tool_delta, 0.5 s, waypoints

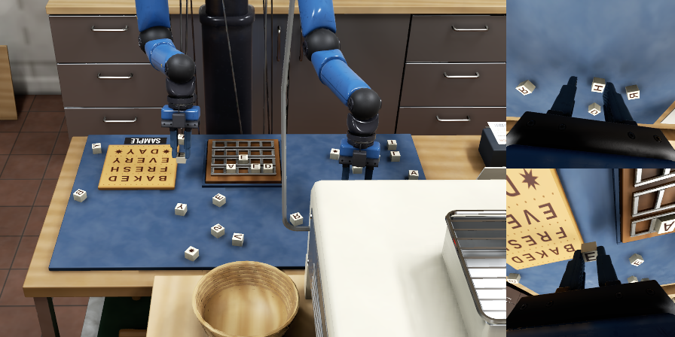R -183 1114 1617, -2 95 -31, 100 0 -5, 23. L 261 1127 1480, -4 98 -22, 99 0 -14, 44. Base. Camera 1203, 0 58 81, 100 -1 0

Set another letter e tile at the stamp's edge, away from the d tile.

R574584482498500494477 L470589515486491449500 B500500500
